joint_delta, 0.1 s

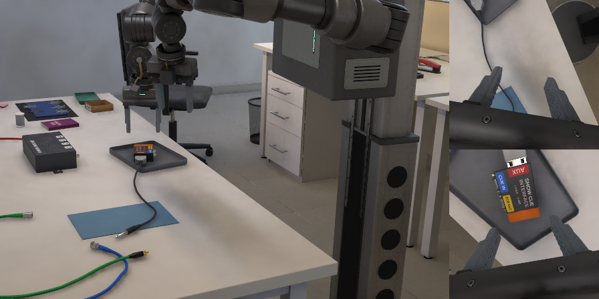R joints 99 41 -120 112 -67 -3 81, 469 -307 83, -1 -3 -100, 98 -22 0, 73. L joints 103 7 -97 100 -70 18 62, 452 -13 220, -13 -20 -97, -82 57 -1, 62. Torso joints 732. Base. Camera 872 1525 621, -32 -90 -31, -94 33 2

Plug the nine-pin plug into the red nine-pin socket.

R551507513525467544517500 L498500499500501498500500 T502 B500500500
